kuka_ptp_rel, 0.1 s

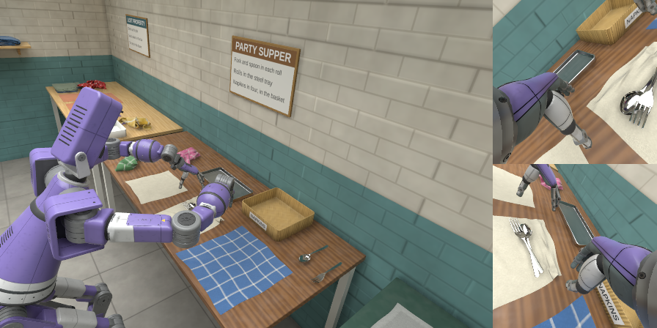R joints 116 38 -81 75 90 -57 -10, 656 -127 101, 0 0 -100, 71 71 0, 28, tips 15 26 124, 21 68 126, 4 69 125, -13 68 122. L joints 113 43 -83 89 62 -60 36, 647 164 72, 0 1 -100, -97 25 0, 96, tips 15 12 123, 21 -106 124, 4 -106 125, -12 -106 122. Torso joints 341. Base. Camera -7 -1060 937, 57 68 -46, 79 -61 7

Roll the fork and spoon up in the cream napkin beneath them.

R: PTP_REL {A1 0.08, A2 -0.17, A3 -0.06, A4 -0.11, A5 -0.03, A6 -0.17, A7 -0.22}
R: GRIP(26.2)
R: SET_index({index_x 0.0, index_y -1.0, index_z 0.0})
R: SET_ring({ring_x 0.0, ring_y -1.0, ring_z 0.0})
L: PTP_REL {A1 -0.04, A2 0.02, A3 0.07, A4 -0.17, A5 0.51, A6 0.31, A7 -1.03}
L: SET_thumb({thumb_x 0.0, thumb_y -5.6, thumb_z 0.5})
L: SET_index({index_x 0.2, index_y 2.3, index_z 0.5})
L: SET_middle({middle_x 0.2, middle_y 3.8, middle_z -0.1})
L: SET_ring({ring_x -0.1, ring_y 3.7, ring_z 0.1})
